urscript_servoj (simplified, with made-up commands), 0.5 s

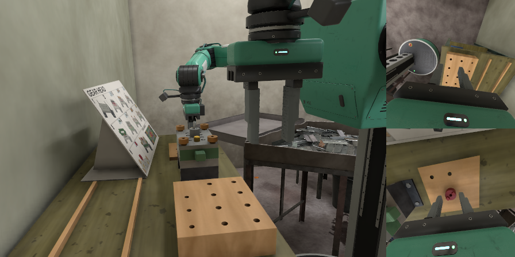R joints 90 50 -101 121 -96 80 -105, 483 -204 893, 0 0 -100, -6 -100 0, 43. L joints 108 69 -97 124 -79 95 -39, 456 328 1044, -1 0 -100, 100 -7 -1, 39. Torso joints 609. Camera 617 655 1141, -15 -96 -24, -99 17 -4
right: servoj([1.5765, 0.8700, -1.7692, 2.1043, -1.6711, 1.4017, -1.8376])
right: rq_move(156)
left: servoj([1.8870, 1.2072, -1.6857, 2.1571, -1.3749, 1.6594, -0.6839])
left: rq_move(166)
set_torso([0.609])

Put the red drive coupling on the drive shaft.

right: servoj([1.5376, 0.8631, -1.7870, 2.0935, -1.7158, 1.3728, -1.8326])
